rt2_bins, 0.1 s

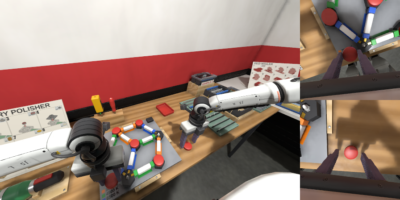R 350 -368 39, 0 0 -100, -7 -100 0, 71. L 341 31 92, -1 1 -100, -23 -97 -1, 48. Base. Head -26 34. Camera 150 -38 546, 74 -36 -56, -43 -90 0

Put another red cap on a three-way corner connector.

0 128 128 128 128 128 128 113 128 116 124 128 128 128 178 128 128 128 128 128
